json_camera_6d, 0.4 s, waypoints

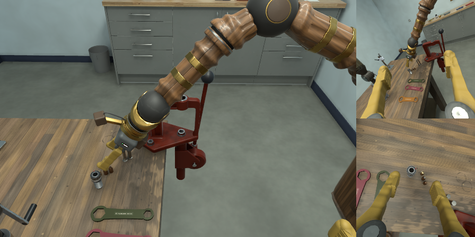R -184 95 652, -63 59 52, 9 -61 79, 59. L 126 131 243, -37 -53 76, 92 -7 40, 100. Camera 620, 0 -77 -63
{"right": {"position": [-0.184, 0.095, 0.652], "rotation": [-0.776, -0.539, -0.328, 0.086, -0.606, 0.791], "gripper": 0.059}, "left": {"position": [0.126, 0.131, 0.243], "rotation": [0.155, -0.844, -0.514, 0.915, -0.073, 0.396], "gripper": 0.100}}

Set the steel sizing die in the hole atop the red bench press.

{"right": {"position": [-0.214, 0.130, 0.669], "rotation": [-0.811, -0.503, -0.299, 0.108, -0.631, 0.768], "gripper": 0.059}, "left": {"position": [0.125, 0.131, 0.242], "rotation": [0.154, -0.843, -0.515, 0.916, -0.074, 0.395], "gripper": 0.100}}
